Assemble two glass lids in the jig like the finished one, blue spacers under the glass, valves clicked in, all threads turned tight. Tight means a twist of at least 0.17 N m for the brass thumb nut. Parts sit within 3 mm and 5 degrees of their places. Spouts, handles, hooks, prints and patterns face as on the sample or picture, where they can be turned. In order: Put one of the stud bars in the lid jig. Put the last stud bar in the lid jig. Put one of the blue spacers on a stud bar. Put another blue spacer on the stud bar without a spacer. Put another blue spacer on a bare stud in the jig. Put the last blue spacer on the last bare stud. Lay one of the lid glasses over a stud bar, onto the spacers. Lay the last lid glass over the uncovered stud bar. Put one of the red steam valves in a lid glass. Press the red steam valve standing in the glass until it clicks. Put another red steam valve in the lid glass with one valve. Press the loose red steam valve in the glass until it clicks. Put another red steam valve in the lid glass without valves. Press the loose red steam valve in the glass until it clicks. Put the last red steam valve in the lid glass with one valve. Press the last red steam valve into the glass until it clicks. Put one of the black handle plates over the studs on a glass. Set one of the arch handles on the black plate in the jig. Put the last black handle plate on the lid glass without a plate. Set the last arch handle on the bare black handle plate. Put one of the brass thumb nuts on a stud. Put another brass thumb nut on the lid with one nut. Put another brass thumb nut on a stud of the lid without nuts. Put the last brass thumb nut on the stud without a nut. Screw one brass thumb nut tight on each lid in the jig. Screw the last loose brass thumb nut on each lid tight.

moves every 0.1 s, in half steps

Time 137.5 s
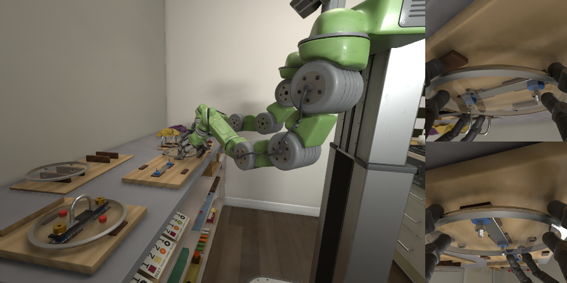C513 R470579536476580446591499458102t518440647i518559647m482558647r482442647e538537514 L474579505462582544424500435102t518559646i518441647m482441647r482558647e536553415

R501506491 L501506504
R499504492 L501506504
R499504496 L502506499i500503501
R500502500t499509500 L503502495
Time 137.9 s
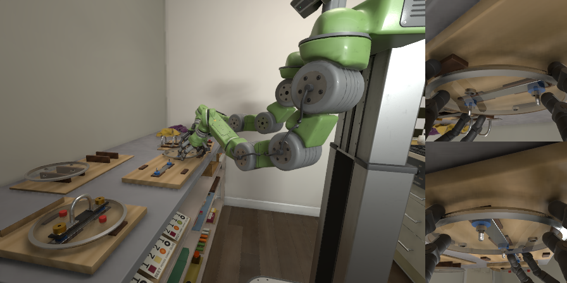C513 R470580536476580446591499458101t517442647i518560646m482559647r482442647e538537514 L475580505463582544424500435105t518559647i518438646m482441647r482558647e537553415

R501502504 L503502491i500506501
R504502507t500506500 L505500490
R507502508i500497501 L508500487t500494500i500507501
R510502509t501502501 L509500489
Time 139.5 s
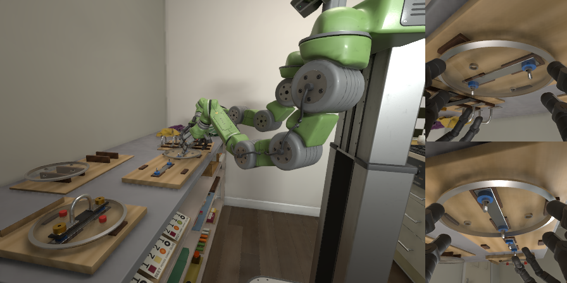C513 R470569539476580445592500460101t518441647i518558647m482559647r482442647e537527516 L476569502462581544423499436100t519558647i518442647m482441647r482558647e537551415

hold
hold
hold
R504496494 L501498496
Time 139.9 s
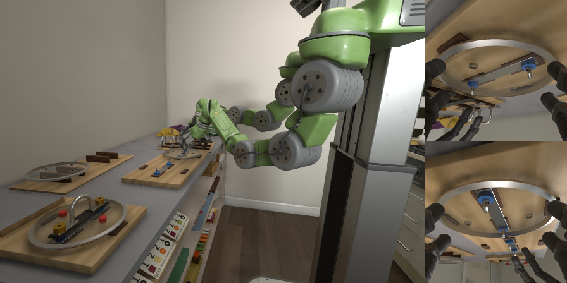C513 R470569539476580445592500460101t518441647i518558647m482559647r482442647e537527516 L476569502462581544423499436101t519558647i518442647m482441647r482558647e536551415

L501498496
R503496495
hold
hold
hold
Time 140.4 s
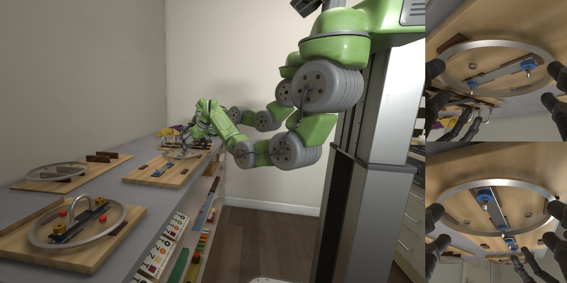C513 R471569539476580445592500460101t518441647i518558647m482559647r482442647e537527516 L476569502462581544423499436101t519558647i518442647m482441647r482558647e536551415

B502501500
B509505500
B520510500
B531515500
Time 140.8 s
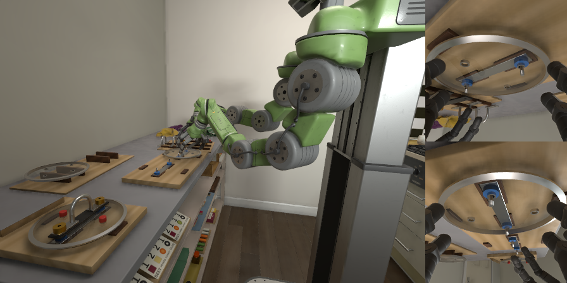C513 R466568537476580445592500460101t518441647i518558647m482559647r482442647e533527515 L471568501462581544423499436101t519558647i518442647m482441647r482558647e532551413

B540520500
B546523500
B549524500
B549524500
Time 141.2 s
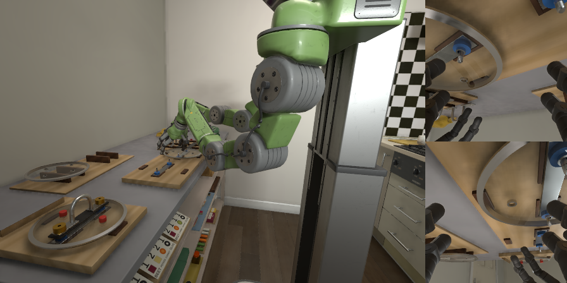C513 R443569531476580445592500460101t518441647i518558647m482559647r482442647e513527509 L448569494463581544423500436101t519558647i518442647m482441647r482558647e512551408

B546523500
B540520500
B532516500
B522511500
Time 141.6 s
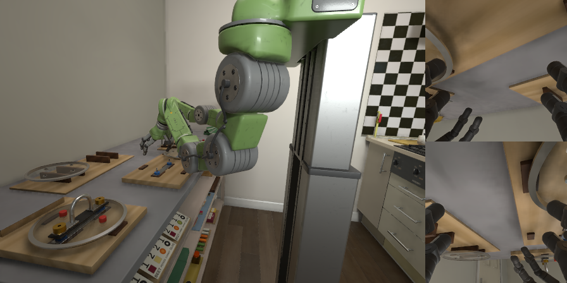C513 R426569526476580445592499460101t518441647i518558647m482559647r482442647e495527504 L431569490463581544423500436101t519558647i518442647m482441647r482558647e494551403

B511505500
hold
hold
hold
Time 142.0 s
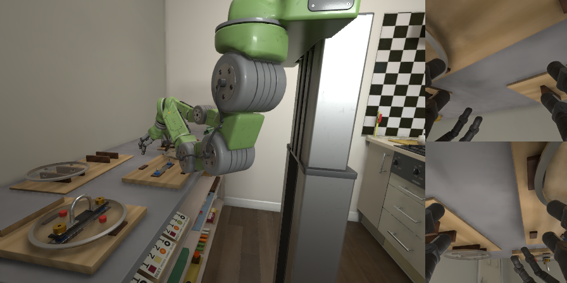C513 R426569527476580445592500460101t518441647i518558647m482559647r482442647e492527504 L431569490462581544423499436101t519558647i518442647m482441647r482558647e491551402

hold
hold
hold
hold
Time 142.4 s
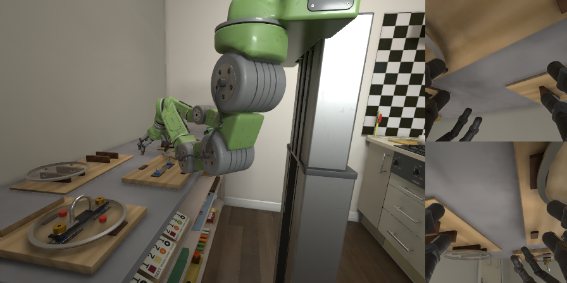C513 R424569526476580445592500460101t518441647i518558647m482559647r482442647e492527504 L430569489463581544423500436101t519558647i518442647m482441647r482558647e491551402

hold
R495496485t500502500i500499500m500499500r500501500 L490496484500502500500t500499500m500501500r500499500
R480496471500502500500e491498486 L473498469500504500500t500495500i500504500m500505500r500496500e492502494
R463496453500506500500t500510501i500485501m500485501r500515501e485504475 L452498451500508500500
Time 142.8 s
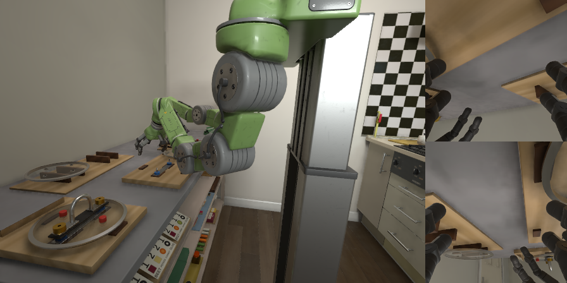C513 R422569523476580445591500459098t518443647i518557647m482558647r482442647e491527502 L426569486463581545422499438096t519556647i518443647m482444647r482556647e489552401

R452496440502508499500t500501500i500498500m500498500r500502500 L438498434502510499500t500498500i500499500m500501500r500500499
R444498428502508499500t500505501i500491501m500492501r500508501 L428496425502512499500t500494500i500511501m500511501r500489501
R438496424501508502500t500517499i500477498m500477498r500523498 L424494420500512500500t500501500i500502500m500501500r500499500
R437496420501508502500t500499500i500501500m500500499r500500499 L422496419500512500500t500498500i500507500m500507500r500492500
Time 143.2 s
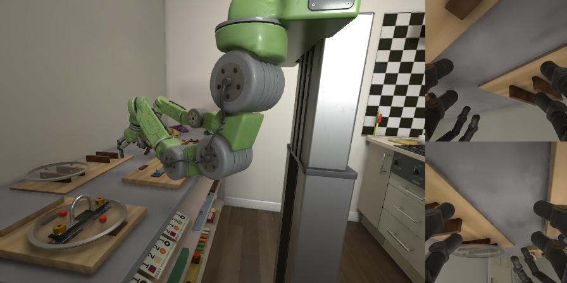C513 R409569508472580447589500454067t518456647i518540647m482540647r482460647e487531494 L411568470468581549417500445087t519552647i518449647m482450647r482551647e482553393

R437496420500508500500t500495499i500508499m500508499r500492499 L423496421500512500500t500502499i500497499m500496499r500503499
R438496422500510500500 L421496421501512502500
R438496422500510500500 L420496419501512502500t500501500r500504500
R437496420501508502500 L422498419500512500500m500498500
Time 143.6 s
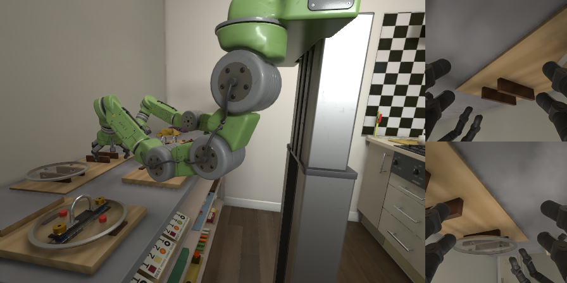C513 R395568491470581449585499448090t518447646i518553647m482553647r482447647e481533486 L394568453472581552412500453091t519553646i518447647m482447646r482553646e472551385

R435496421501508502500 L422494419500512500500
R435496421501510502500i500501500 L422496419500512500500
R438496422500510500500 L422498419500512500500
R438496422500508500500 L422498419501512502500
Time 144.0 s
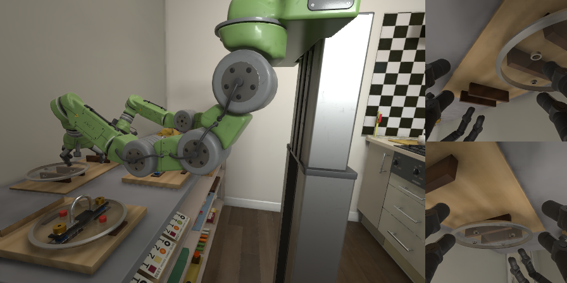C513 R381568475467581451582499443090t518447646i518553647m482554647r482446647e474532478 L377568436478581554408500462091t519553647i518447646m482446647r482553647e461544378

R438496422501508502500 L424498418501510502500
R443496426501508502500 L428498423500510500500
R451496436501508502500 L435496431500510500500
R463496451501506502500 L450496447501508502500
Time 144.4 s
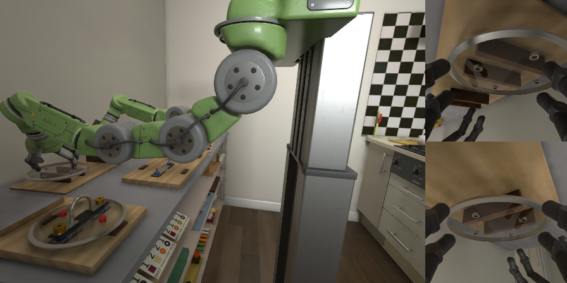C513 R369568460464581454579500438091t518447646i518553647m482554647r482446647e467527471 L362568421483581556405501469091t519553647i518447646m482446647r482553647e449533371

R476498466501504502500 L466498463
R490498482 L485500480
R501498496500502500500 L498498494498500501500
hold
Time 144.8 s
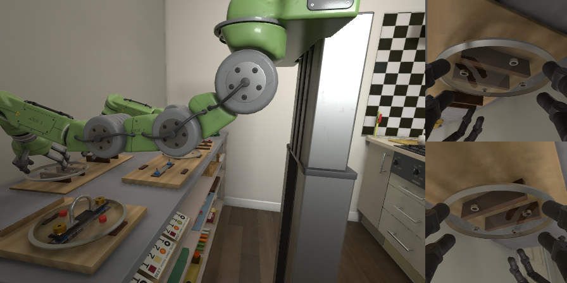C513 R366568457463581454578500437091t518447646i518553647m482554647r482446647e465526469 L358568417483581556404500471091t519553647i518447646m482446647r482553647e445529368

hold
hold
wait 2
R503498501 L504498501
hold
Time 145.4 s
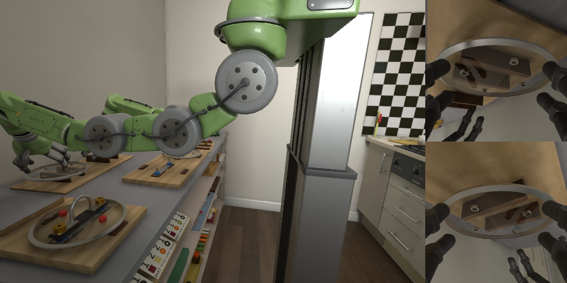C513 R366568457463581454578500437091t518447646i518553647m482554647r482446647e465526469 L358568418483581556404500470091t519553647i518447646m482446647r482553647e445529368

hold
hold
R504516492 L503516497
R504534486 L503532495501502502500
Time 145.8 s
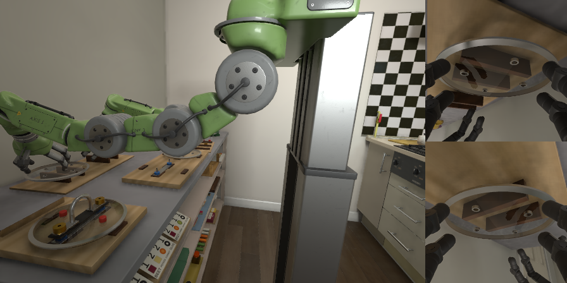C513 R366569457463581454578500437091t518447646i518553647m482554647r482446647e465526468 L358569418483581556404500471091t519553647i518447646m482446647r482553647e445529368

R504540488 L503540497
R503534495 L502534499
R504526499 L504526501
R504518499 L504516501
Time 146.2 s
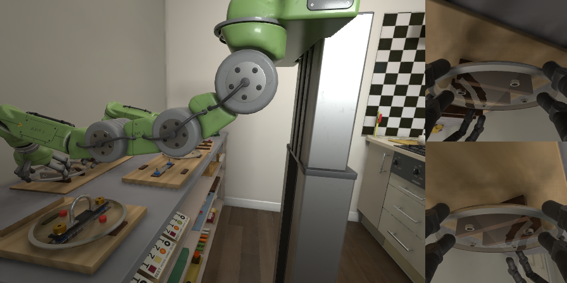C513 R366577455463581454578500437091t518447646i518553647m482554647r482446647e465529468 L358577417483581556404500471091t519553647i518447646m482446647r482553647e445532368

R501506496 L504508505
R499500492 L503500508
R501498489 L503498509
R501498489 L506498511
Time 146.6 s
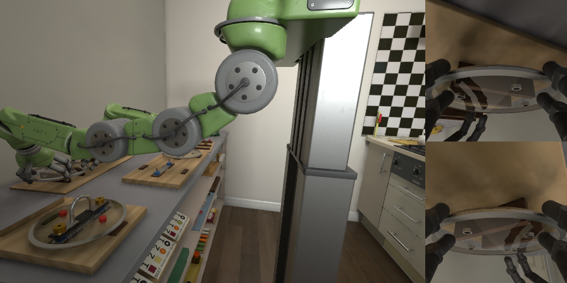C513 R365578454463581454578500437091t519446646i518553647m482554647r482446647e465529467 L358578419483581556404500471091t519554647i518447646m482446647r482553647e445532369

R501498489 L506498511
R502496489 L506496511t499499500
R502496489 L507496508
Rt499504501 Lt499496500
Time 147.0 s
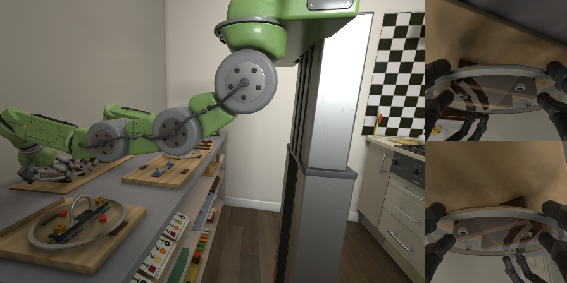C513 R365578453463581455577500436094t519443646i518553647m482554647r482446647e465530466 L358578420482581556404500471095t519557646i518447646m482446647r482553647e445532370

Rt499505501 Lt498495500
Rt498506501 Lt498494500
R504494492t498507501 L506494504t498493501
R504482492t498508501 L506482506t498492501
R509470495t498509501 L511470507
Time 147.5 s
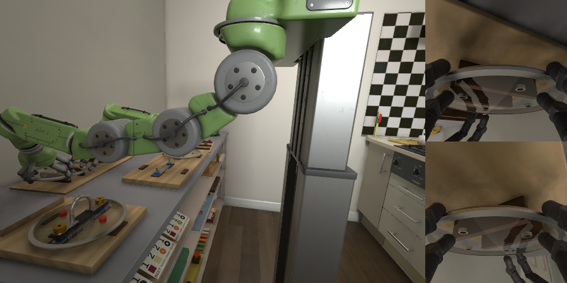C513 R365578453463581455577500436094t519443646i518553647m482554647r482446647e465529466 L358578420483581556405500470094t519557646i518447646m482446647r482553647e446532370

R525462498499498503500t498509501 L525460513t499492501
R546462504499500503500t498509501 L544462519t499491501
R565472510t498509501 L563472525501506502500
R575482515499500503500 L573482530503508501500t498491501
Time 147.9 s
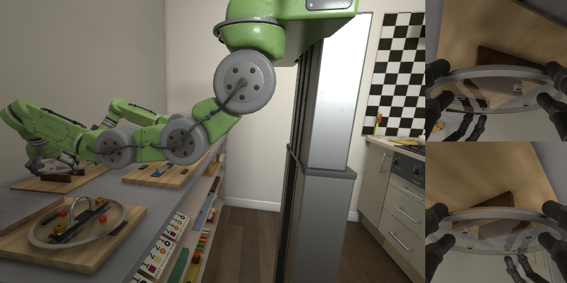C513 R373572456462581456576500435092t519445647i518554647m482554647r482446647e472535467 L365572422482581556405499470093t519555646i518446646m482446647r482553647e451537370

R577490516t498509500 L579488533502508499500
R577490514500500500500 L577490533502508499500
R577490514500500500500 L577490533502510499500
R578490514498500501500 L576492531t498492500
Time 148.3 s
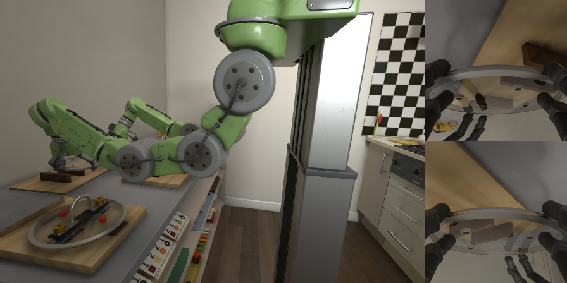C513 R389571461460581458573501432090t518447647i518554647m482554647r482446647e485545467 L381571428484581556404500473092t519554647i518446646m482446647r482553647e461546372

R578490514 L579490533503508501500t498491500
R578490514498498501500 L579490533503510501500
R577492514500498500500 L579490533
R577492514500500500500 L576490531502508499500e535522509
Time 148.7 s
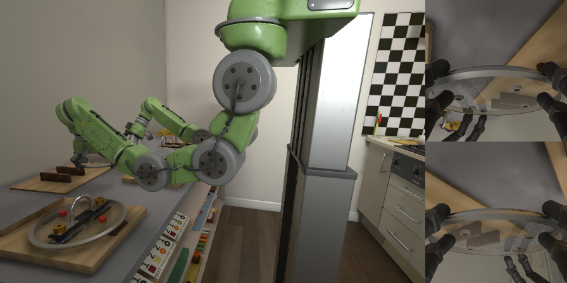C513 R405570466459581458572501430090t518447646i518554647m482554647r482446647e497550467 L396570433485581557403499476091t518553646i518446646m482446647r482553647e471552373

R572492514t499506501 L573490528500508500500e532522508
R563492512498498501500 L567490528t499493501
R549492507 L552492523502508499500
R534494501500498500500 L537494517
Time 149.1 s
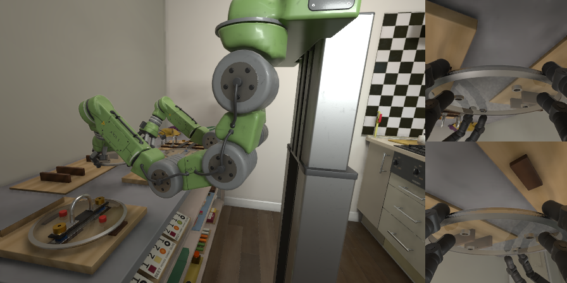C513 R418569470458581459570500429091t518446647i518554647m482554646r482446647e507552466 L408569438487581557402500478091t518553647i518446646m482446647r482553647e478556374

R518494496 L523494511
hold
hold
hold
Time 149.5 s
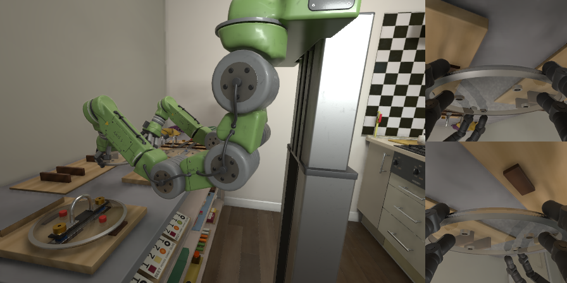C513 R421569471458581459570500428091t519446647i518554647m482554646r482446647e509552466 L411569438488581557402500479091t519553647i518446646m482446647r482553647e479556374

hold
hold
B498500500
Lt498493501 B497499500
R501496491t499507500 B495499500
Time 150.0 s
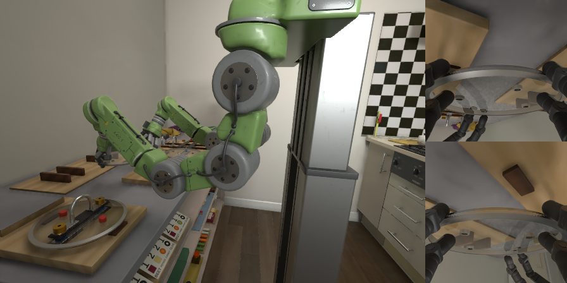C513 R421569471459581459570500428091t519446647i518554647m482554646r482446647e510552466 L411569438488581557402500479091t519554647i518446646m482446647r482553647e480556374

B494498500
Lt498493500 B493498500
Rt498506500 B492498500
B491498500
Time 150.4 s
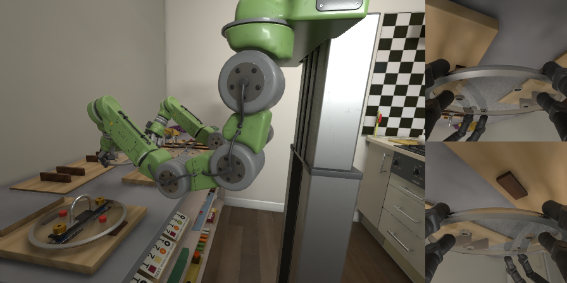C513 R424569471458581459570500428091t519447646i518554647m482554646r482446647e513552466 L414569439488581557402500479092t518554647i518446646m482446647r482553647e483556374

B491497500
B491497500
B490497500
B489497500
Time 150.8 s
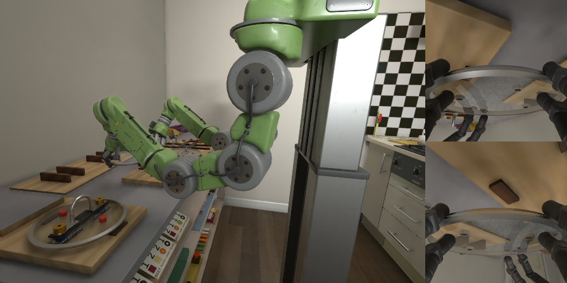C513 R428569472458581459570500428091t518446646i518554647m482554646r482446647e517552467 L418569439488581557402500479092t518554647i518446646m482446647r482553647e487556375

B490497500
B490498499
Rt499507501 L504494505 B491498499
B491498500
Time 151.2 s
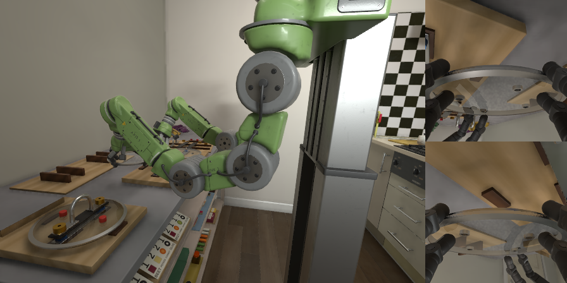C513 R433569472458581459570500428091t518446646i518554647m482554646r482446647e521552467 L423569440488581557402500479092t518554647i518446646m482446647r482553647e491556375

Lt498492500 B492498500
B493498500
B495498500
Lt499493500 B496499500
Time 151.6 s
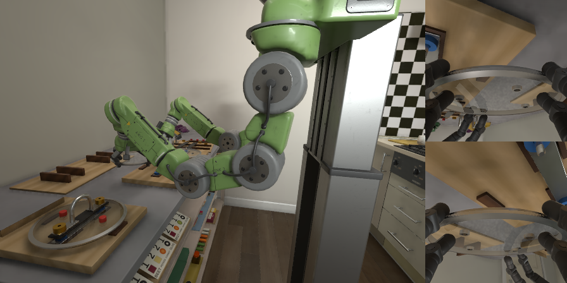C513 R436569472458581459570500428091t519446647i518554647m482554646r482446647e524552467 L426569440488581557402500479091t518553646i518446646m482446647r482553647e494556375

B497499500
B498499500
Rt498507501
Lt499494501 B499500500
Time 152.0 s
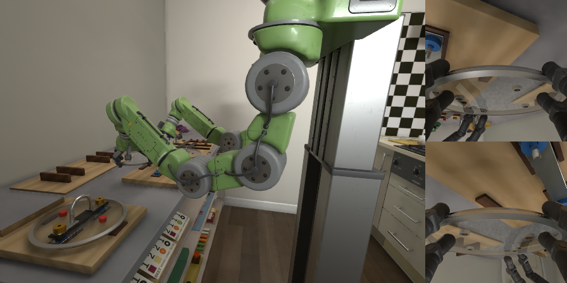C513 R437569472458581459570500428091t519446647i518554647m482554646r482446647e525552467 L427569440488581557402500479091t518553646i518446646m482446647r482553647e495556375

B498500500
B496499500
Lt498493501 B495499500
B494498500
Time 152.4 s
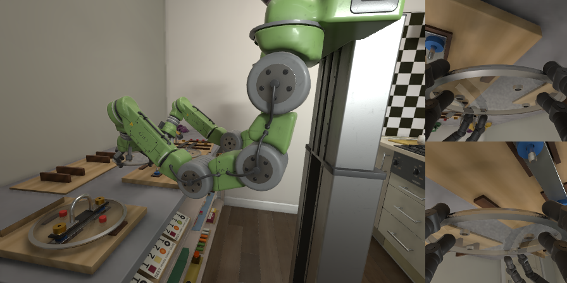C513 R438569472459581459570500428091t518446647i518554647m482554646r482446647e527552467 L428569440488581557402500479092t519554647i518446646m482446647r482553647e497556375

B493498500
B492498500
B491498500
Lt498492500 B490497500
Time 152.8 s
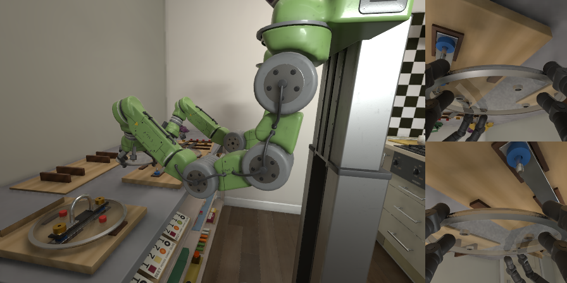C513 R442569473458581459570500428091t518446647i518554647m482554646r482446647e530552468 L432569440488581557402500479092t519554647i518446646m482446647r482553647e500556376

B490497500
Rt499506500 B490497499
B490498499
B490498500
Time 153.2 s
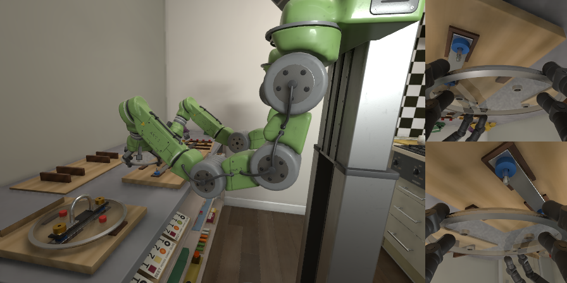C513 R446569473458581460569500428091t519446647i518554647m482554646r482446647e535552468 L436569441488581557402500479091t518554646i518446646m482446647r482553647e504556376

B490497500
B490497500
Rt498507500 B490497500
B491498500
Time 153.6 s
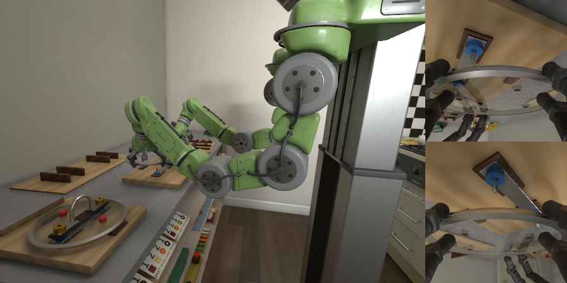C513 R451569473458581459570500428091t519446646i518554647m482554646r482446647e539552468 L441569441488581557402500479091t518553646i518446646m482446647r482553647e509556376

B492498500
B494498500
B495498500
Lt499493501 B496499500
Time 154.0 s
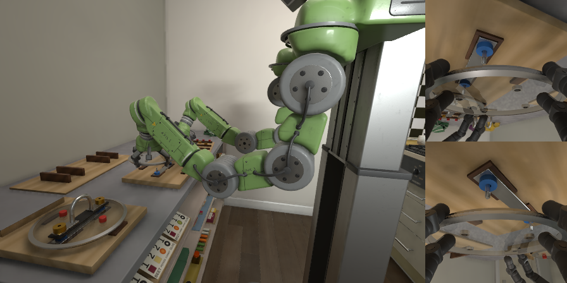C513 R454569474458581460570500428091t518446646i518554647m482554646r482446647e542552469 L444569441488581557402500479091t518553646i518446646m482446647r482553647e512556377

B496499500
Rt499506501
hold
B499500500
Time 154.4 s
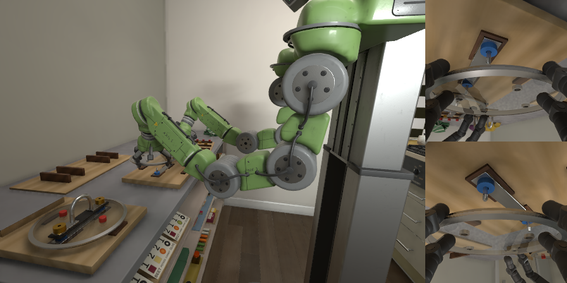C513 R455569474458581459570500428091t518446646i518554647m482554646r482446647e543552469 L445569441488581557402500479091t519554647i518446646m482446647r482553647e513556377

Rt499507501 B497500500
B494499500
B492498500
Lt498493500 B491497499
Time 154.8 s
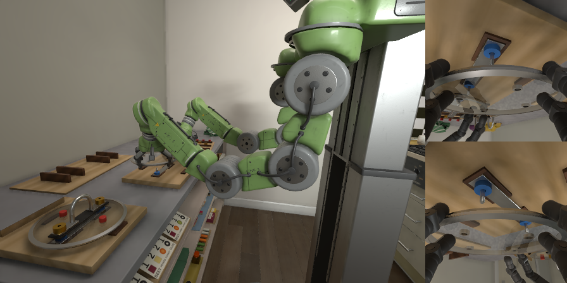C513 R457569474458581460570500428091t519446647i518554647m482554646r482446647e545552469 L446569441488581557402500479091t519554647i518446646m482446647r482553647e515556377

B491497499
B491497500
B491498500
B492498500
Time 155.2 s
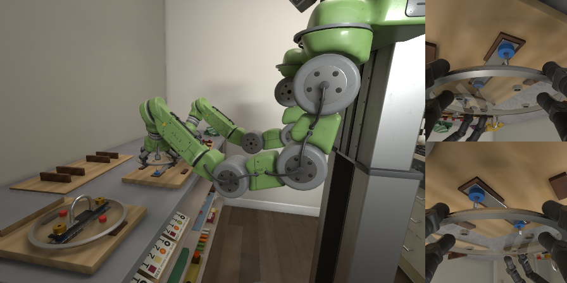C513 R461569475458581460569500428091t519446647i518554647m482554646r482446647e549552469 L451569442488581557402500479091t518554647i518446646m482446647r482553647e519556377

B493498500
B495499500
Rt498508500
hold
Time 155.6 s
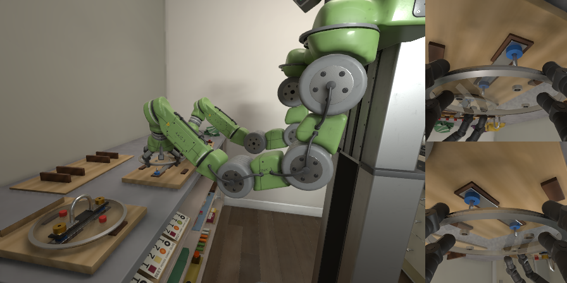C513 R464569475458581460569500428091t519446647i518554647m482554646r482446647e552552469 L453569442488581557402500479091t518554647i518446646m482446647r482553647e521556377

hold
hold
Rt498506501
hold
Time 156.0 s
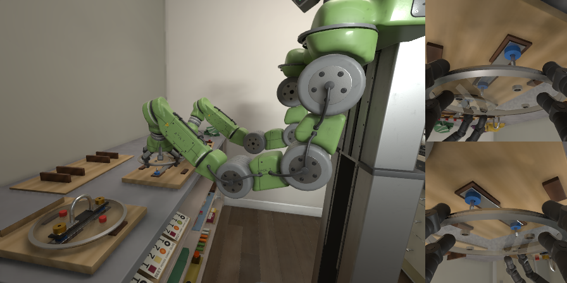C513 R463569474458581460569500428090t518447646i518554647m482554646r482446647e551552469 L453569442488581557402500479092t518554647i518446646m482446647r482553647e521556377

hold
hold
hold
R499500490499494503500t499507500 L508498504
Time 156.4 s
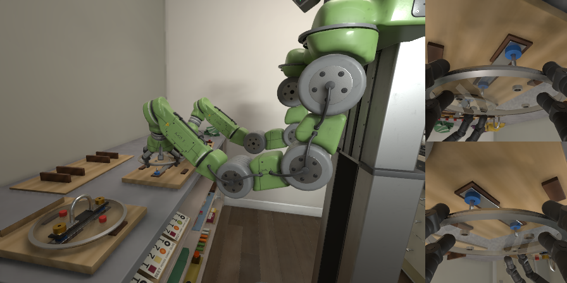C513 R463569474458581460569500428091t518446647i518554647m482554646r482446647e552552469 L453569442488581557402500479092t518554647i518446646m482446647r482553647e521556377

R501502489 L509502503503502503500
R501500491
R501498491
hold
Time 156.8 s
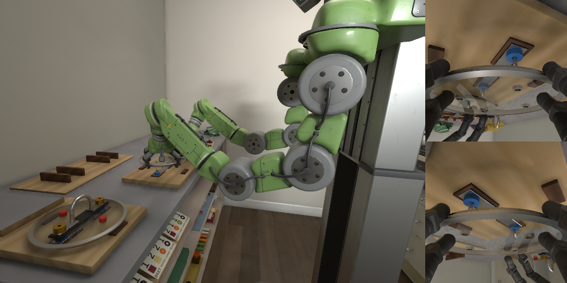C513 R463570474458581459570500429091t518447646i518554647m482554646r482446647e552553469 L454570442487581557402500479092t518554646i518446646m482446647r482553647e522558377

hold
Rt499506501
B500502499
B500503498
hold
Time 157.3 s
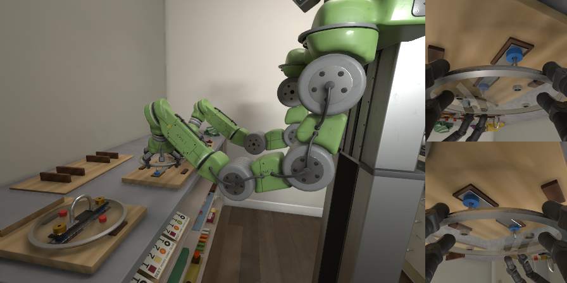C513 R464570474458581459570500428091t519446647i518554647m482554646r482446647e552553469 L454570441487581557402500479092t518554646i518446646m482446647r482553647e522558376

hold
hold
hold
hold
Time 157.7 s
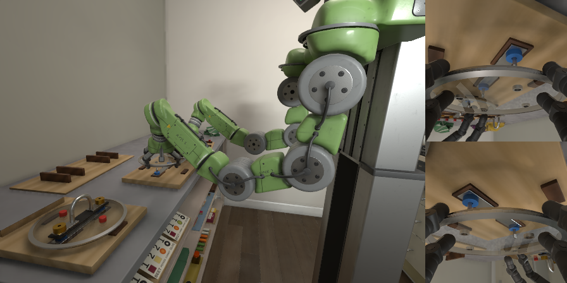C513 R463570474458581459570500428091t519446647i518554647m482554646r482446647e552553468 L454570441487581557402500479092t518554646i518446646m482446647r482553647e522558376

hold
hold
R501502489 L506502504501504502500
R502510489499496504500 L507510502
R504516488t499507500 L507512502501504502500t499493501
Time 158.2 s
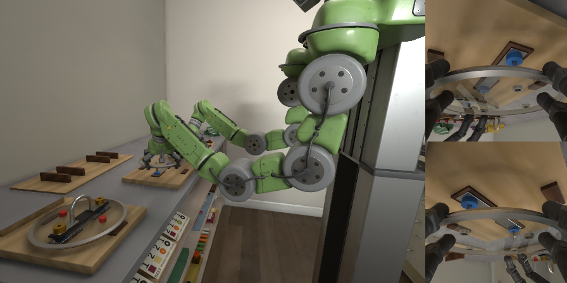C513 R464572474458581459570500429091t519446647i518554647m482554646r482446647e553554468 L454572441487581557402499479092t518554646i518446646m482446647r482553647e523558376

R502514489 L508510504501504504500
R501506489t498508500 L508506504
hold
hold
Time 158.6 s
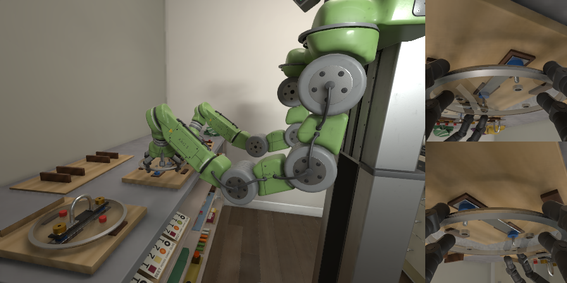C513 R464574473457581459570500429090t518447646i518554647m482554646r482446647e554556468 L454574441486581557402498479092t519554647i518446646m482446647r482553647e524560375

hold
R501496491499496504500
R502498493t499506501 L506494506501504502500t498492500
R502500493 L506496506
